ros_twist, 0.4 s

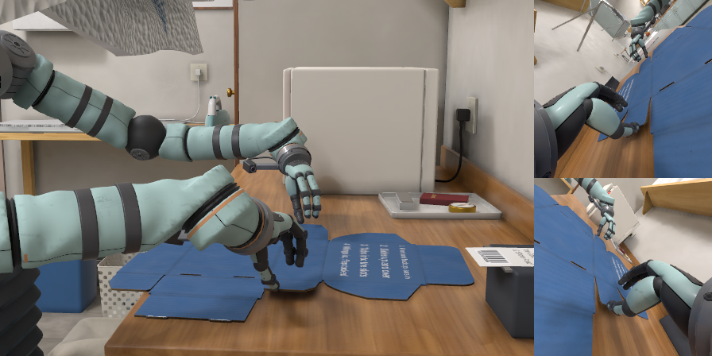R 609 -161 32, 21 39 -90, 44 78 44, 35, tips 14 18 104, 18 66 105, 3 66 105. L 634 168 30, 16 -41 -90, -31 84 -44, 34, tips 15 -19 104, 18 -66 105, 4 -66 105. Base. Camera 645 -1000 298, -7 98 -17, 100 7 0

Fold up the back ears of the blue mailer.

right_twist: {linear: {x: 0.001, y: -0.002, z: -0.006}, angular: {x: 0.01, y: -0.02, z: 0.00}}
right_gripper: {position: 0.037}
right_thumb: {thumb_x: -0.003, thumb_y: -0.009, thumb_z: 0.000}
right_index: {index_x: 0.000, index_y: 0.000, index_z: 0.000}
right_middle: {middle_x: 0.000, middle_y: 0.000, middle_z: 0.000}
left_twist: {linear: {x: 0.001, y: 0.002, z: -0.003}, angular: {x: -0.02, y: 0.00, z: 0.02}}
left_gripper: {position: 0.038}
left_thumb: {thumb_x: -0.005, thumb_y: 0.010, thumb_z: 0.000}
left_index: {index_x: 0.000, index_y: 0.000, index_z: 0.000}
left_middle: {middle_x: 0.000, middle_y: 0.000, middle_z: 0.000}
cmd_vel: {linear: {x: 0.000, y: 0.000}, angular: {z: 0.000}}
